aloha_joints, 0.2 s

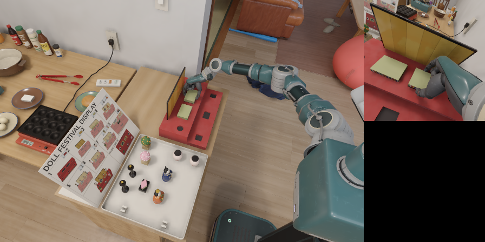R joints 40 68 -53 55 119 -44 -31, 554 -508 91, 0 33 -94, 100 -1 0, 36, tips 15 11 124, 15 79 125, 6 45 63, -10 42 56, -22 42 51. Torso joints 718. Base. Camera 379 319 1004, 15 -57 -81, -95 -31 5
[0.706, 1.180, -0.933, 0.961, 2.076, -0.773, -0.542, 0.37, 0.015, 0.011, 0.124, 0.015, 0.079, 0.125, 0.006, 0.045, 0.063, -0.010, 0.042, 0.056, -0.022, 0.042, 0.051, 0.718, 0.000, 0.000, 0.000]

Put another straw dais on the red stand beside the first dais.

[0.698, 1.174, -0.929, 0.953, 2.079, -0.769, -0.552, 0.21, 0.016, 0.025, 0.123, 0.016, 0.066, 0.123, 0.006, 0.045, 0.063, -0.011, 0.042, 0.056, -0.021, 0.042, 0.050, 0.718, 0.000, 0.000, 0.000]
